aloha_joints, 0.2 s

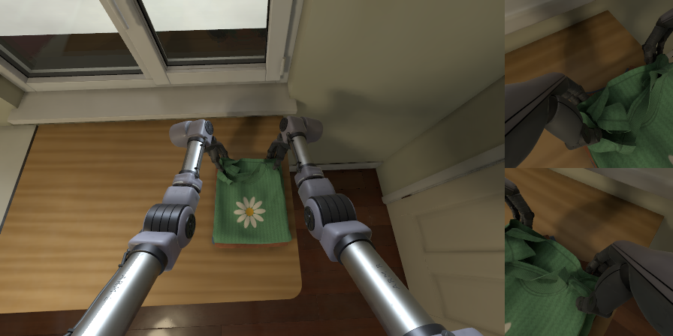R joints 42 -8 36 18 -76 2, 549 -95 79, -60 33 -73, 80 23 -55, 34, tips 15 22 124, 23 72 125, 5 71 125, -13 71 121, -33 72 109. L joints 40 -7 39 18 -77 1, 548 101 80, -59 -32 -74, -81 23 54, 34, tips 15 -23 124, 23 -71 126, 5 -71 125, -13 -71 121, -33 -72 110. Torso joints 646. Base. Camera 216 -2 893, 36 -1 -93, -4 -100 0
[0.696, -0.130, 0.684, 0.316, -1.347, 0.024, 0.35, 0.015, -0.023, 0.124, 0.023, -0.071, 0.126, 0.005, -0.071, 0.125, -0.013, -0.071, 0.121, -0.033, -0.072, 0.110, 0.725, -0.137, 0.626, 0.318, -1.328, 0.026, 0.36, 0.015, 0.022, 0.124, 0.023, 0.072, 0.125, 0.005, 0.071, 0.125, -0.013, 0.071, 0.121, -0.033, 0.072, 0.109, 0.646, 0.000, 0.000, 0.000]

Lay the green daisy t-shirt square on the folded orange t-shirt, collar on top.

[0.698, -0.129, 0.682, 0.318, -1.323, 0.015, 0.35, 0.015, -0.023, 0.124, 0.023, -0.071, 0.126, 0.005, -0.071, 0.125, -0.013, -0.071, 0.121, -0.033, -0.072, 0.110, 0.728, -0.138, 0.623, 0.318, -1.304, 0.013, 0.36, 0.015, 0.023, 0.124, 0.023, 0.072, 0.125, 0.005, 0.071, 0.125, -0.013, 0.071, 0.121, -0.033, 0.073, 0.109, 0.646, 0.000, 0.000, 0.000]
